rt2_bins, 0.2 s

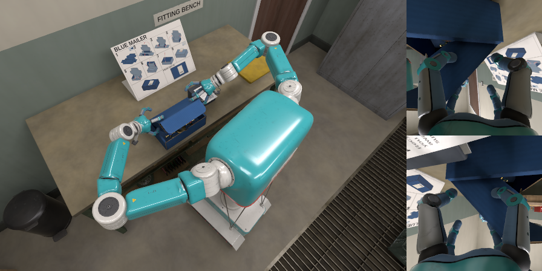R 416 -21 977, 41 73 -55, -49 68 54, 81, tips 0 -47 124, 47 0 124, 0 48 123, -46 0 124. L 447 203 977, 21 -80 -56, 65 55 -53, 80, tips 0 47 123, 48 0 123, 0 -47 123, -46 0 123. Base. Camera -107 496 1820, 33 -40 -85, -73 -69 3

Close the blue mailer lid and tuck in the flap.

0 127 124 132 128 128 128 96 128 128 128 127 128 128 128 127 128 128 128 128 128 130 128 128 128 128 93 128 128 128 128 128 128 128 128 128 128 128 128 128 128 128
